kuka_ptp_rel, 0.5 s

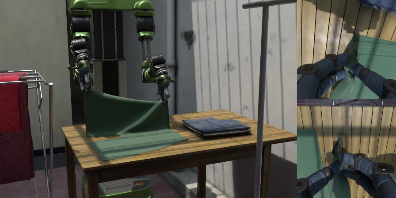R joints 13 23 111 12 -95 167, 597 -314 1053, 0 0 -100, -99 -10 0, 0, tips 0 -12 144, 12 0 145, -12 1 145. L joints -13 21 95 -12 -78 -163, 635 117 959, 0 0 -100, 100 10 0, 0, tips 0 12 144, 12 -4 146, -12 -3 146. Torso joints 657. Base. Camera 2381 -652 1328, -92 36 -18, 36 93 -1

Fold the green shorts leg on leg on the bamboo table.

R: PTP_REL {A1 -1.30, A2 8.48, A3 -12.62, A4 0.17, A5 4.25, A6 -1.45}
L: PTP_REL {A1 0.87, A2 5.74, A3 -7.78, A4 -0.01, A5 2.09, A6 0.47}
